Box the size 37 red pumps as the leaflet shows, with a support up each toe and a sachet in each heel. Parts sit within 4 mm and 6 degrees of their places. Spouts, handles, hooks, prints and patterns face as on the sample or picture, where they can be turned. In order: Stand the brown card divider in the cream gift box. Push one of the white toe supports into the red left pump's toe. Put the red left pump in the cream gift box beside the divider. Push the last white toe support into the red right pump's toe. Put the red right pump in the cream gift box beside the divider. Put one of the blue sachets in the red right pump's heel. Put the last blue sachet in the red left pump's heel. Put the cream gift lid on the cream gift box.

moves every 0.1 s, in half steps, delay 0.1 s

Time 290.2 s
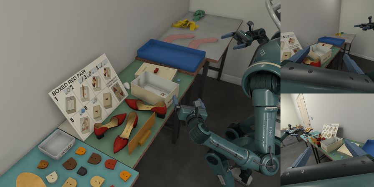C540 R626654546406507468467489594110e730699540 L548665436494507600597524504110e617695371

hold
B501501502
B504505506
B508511513
B512517519
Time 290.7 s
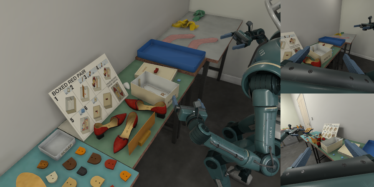C540 R624654545406507467466489593110e728699541 L547665434493507599597524505110e617695370

B515522525
B518526530
B520530535
B522533539
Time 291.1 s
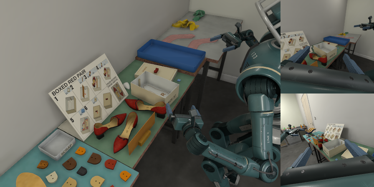C540 R603654536409507458458489590110e706699542 L536665419484507598596524514110e612695361

B524535541
B525537543
B525538544
B525538544
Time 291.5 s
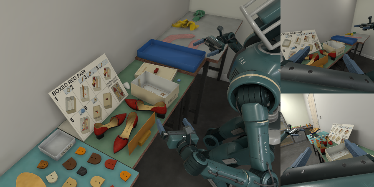C540 R578654524415507448448489585110e685699541 L525665399473507596594524525110e608695352

B525537543
B524535541
B522532538
B519529534
